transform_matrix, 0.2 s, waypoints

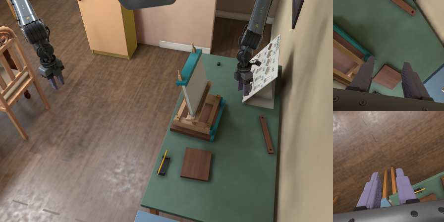R 328 -501 505, 0 0 -100, -67 74 0, 30. L 441 402 359, 23 3 -97, 97 8 24, 50. Base. Camera 1431 -195 1464, -65 12 -75, 21 98 -2
right matrix: -0.743 -0.670 -0.005 0.328 -0.670 0.743 0.001 -0.501 0.003 0.004 -1.000 0.505; gripper: 0.030
left matrix: -0.091 0.968 0.235 0.441 0.996 0.085 0.035 0.402 0.014 0.237 -0.971 0.359; gripper: 0.050
base: 0.000 0.000 0.000

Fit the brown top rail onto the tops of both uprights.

left matrix: -0.314 0.907 0.280 0.447 0.946 0.325 0.008 0.442 -0.083 0.267 -0.960 0.342
